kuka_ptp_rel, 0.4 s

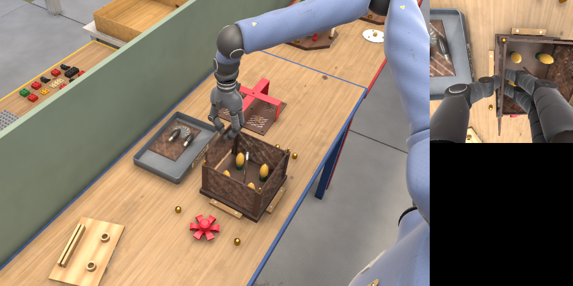R joints 125 43 -131 105 -68 26 -37, 736 -317 185, -9 7 -99, -99 -8 8, 0, tips 0 -11 176, 15 11 177, -15 11 177. Torso joints 635. Base. Camera 172 504 1161, 41 -56 -72, -79 -61 2

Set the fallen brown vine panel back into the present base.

PTP_REL {A1 -4.20, A2 0.69, A3 0.96, A4 0.01, A5 1.20, A6 -3.50, A7 0.15}
